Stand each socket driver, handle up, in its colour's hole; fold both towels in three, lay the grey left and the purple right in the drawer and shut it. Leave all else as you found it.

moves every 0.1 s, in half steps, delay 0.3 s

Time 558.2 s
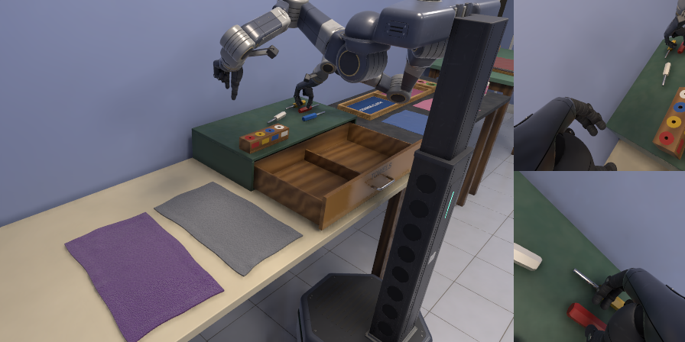C529 R558646666511599509431500573027t516529623i523570624m506571624r490541565l479539559e647614633 L484592544495597525520525405046t515483624i524422625m506423625r490460566l479461560e527535567

Rt500495501m500501501
R502510499500500500500i501504501
Ri501504501
Rt501501500i501503501m500499500
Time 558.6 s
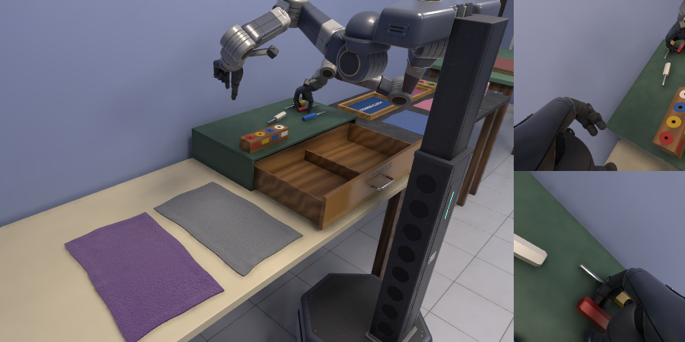C529 R558649666510599510431499573036t514521624i523571625m506573625r490540566l479539560e648615632 L484592544495597525521526406046t515483624i524423625m506423625r490460566l479461560e527535567

R502506501499500498500t501505500i501498501m500495500
R504498501497500497500i500497501m500495500
R504496501t500505500i500497501m500495500
R502496499t500504500i500494500m500495500
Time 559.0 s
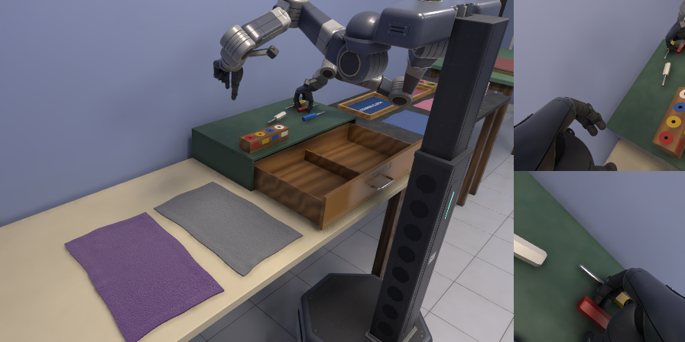C529 R558649667510599510431499573034t515522624i524570625m506572625r490540566l479539560e648615632 L484592544495597525520526406046t515483624i524423625m506423625r490460566l479461560e527535567

Rt500504500i500494500m500495500
Rt500504500i500493500m500494500
Rt500504500i500494500m500494500 L503498497
Rt500501499i500498499m500499499
